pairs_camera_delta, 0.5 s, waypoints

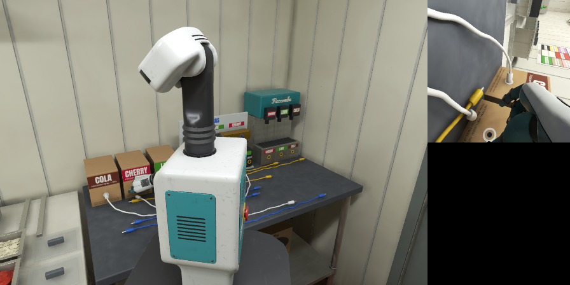R -372 231 1355, -40 26 88, -88 18 -45, 53, tips 15 0 125, 15 93 126, 6 43 75, -10 40 66, -21 39 60. Base. Camera 753, 0 -94 -35

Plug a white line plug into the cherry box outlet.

position x=-13 y=-17 z=-38 rotation rx=-9.5 ry=-2.3 rz=-7.5 grip=-24 thumb thumb_x=+0 thumb_y=+16 thumb_z=-1 index index_x=+0 index_y=-20 index_z=+0 middle middle_x=+0 middle_y=+1 middle_z=+1 ring ring_x=+0 ring_y=+0 ring_z=+0 little little_x=+0 little_y=+0 little_z=+0 | base forward=+0 left=+0 turn_left=+0.0
